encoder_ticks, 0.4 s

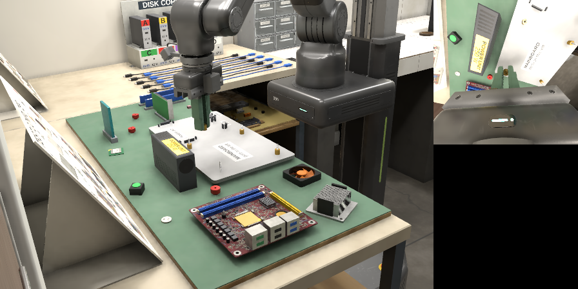R joints -27 44 82 0 54 93, 559 182 130, 0 0 -100, -91 -41 0, 10. Torso joints 483. Base. Camera 966 997 483, -43 -80 -41, -87 50 -6
1739,2551,2977,2047,2666,3103,10,483,0,0,2048

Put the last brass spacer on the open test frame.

1691,2602,2976,2050,2613,3066,0,483,0,0,2048
